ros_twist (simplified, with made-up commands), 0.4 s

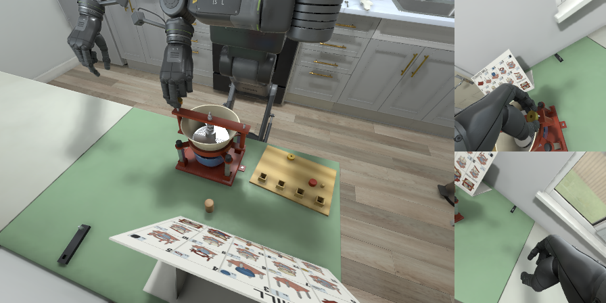R 413 -374 231, 0 0 -100, 100 -1 0, 16, tips 15 25 124, 15 69 125, 7 44 74, -10 40 66, -21 39 60. L 465 -85 222, 0 0 -100, -97 -26 0, 17, tips 15 -25 124, 24 -56 125, 6 -59 126, -10 -43 56, -22 -42 51. Base. Camera 866 191 562, -62 -19 -76, -32 95 3

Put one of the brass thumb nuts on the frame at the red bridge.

right_twist: {linear: {x: 0.000, y: 0.000, z: 0.000}, angular: {x: 0.00, y: 0.00, z: 0.00}}
right_gripper: {position: 0.016}
right_thumb: {thumb_x: 0.000, thumb_y: 0.000, thumb_z: 0.000}
right_index: {index_x: 0.000, index_y: 0.000, index_z: 0.000}
right_middle: {middle_x: 0.000, middle_y: 0.000, middle_z: 0.000}
right_ring: {ring_x: 0.000, ring_y: 0.000, ring_z: 0.000}
right_little: {little_x: 0.000, little_y: 0.000, little_z: 0.000}
left_twist: {linear: {x: 0.010, y: -0.004, z: -0.030}, angular: {x: 0.04, y: -0.05, z: 0.00}}
left_gripper: {position: 0.002}
left_thumb: {thumb_x: 0.000, thumb_y: 0.000, thumb_z: 0.000}
left_index: {index_x: 0.000, index_y: 0.000, index_z: 0.000}
left_middle: {middle_x: 0.000, middle_y: 0.000, middle_z: 0.000}
left_ring: {ring_x: 0.000, ring_y: 0.000, ring_z: 0.000}
left_little: {little_x: 0.000, little_y: 0.000, little_z: 0.000}
cmd_vel: {linear: {x: 0.000, y: 0.000}, angular: {z: 0.000}}
